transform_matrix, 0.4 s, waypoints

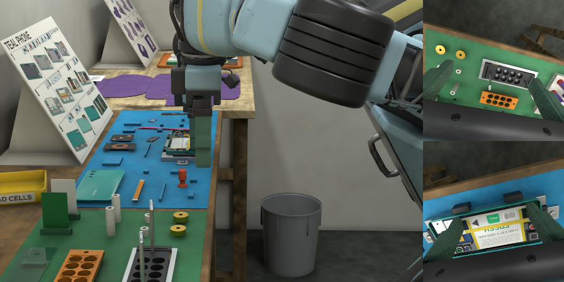R 439 -289 32, -1 0 -100, 0 100 0, 91. L 395 239 181, 1 -1 -100, -4 100 -1, 110. Base. Camera 346 1180 477, 4 -95 -29, -100 -4 0
right matrix: -1.000 -0.004 -0.013 0.439 -0.004 1.000 0.000 -0.289 0.013 0.000 -1.000 0.032; gripper: 0.091
left matrix: -0.999 -0.038 0.006 0.395 -0.038 0.999 -0.006 0.239 -0.006 -0.006 -1.000 0.181; gripper: 0.110
base: 0.000 0.000 0.000

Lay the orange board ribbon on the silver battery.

right matrix: -1.000 -0.004 -0.008 0.439 -0.004 1.000 0.004 -0.289 0.008 0.004 -1.000 0.052; gripper: 0.104
left matrix: -0.999 -0.038 0.007 0.396 -0.038 0.999 -0.006 0.238 -0.006 -0.006 -1.000 0.182
base: 0.000 0.000 -0.001
